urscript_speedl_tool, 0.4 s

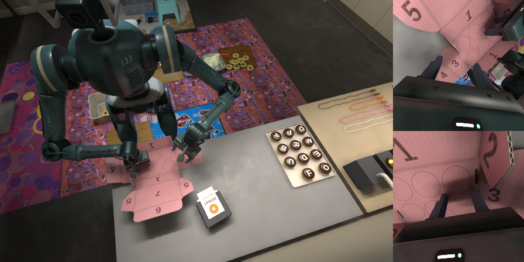R -298 932 307, 0 100 0, -94 0 -34, 53. L -89 815 321, -35 94 -5, -74 -25 62, 73. Base. Camera 946, -2 88 48, 100 2 0

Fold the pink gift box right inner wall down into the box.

speedl(in_tool([0.000, 0.000, 0.000, 0.00, 0.00, 0.00]), a=5) # right
rq_move(130) # right
speedl(in_tool([0.034, 0.026, 0.037, 0.08, -0.65, 1.10]), a=5) # left
rq_move(9) # left
set_base([0.000, 0.000, 0.000])
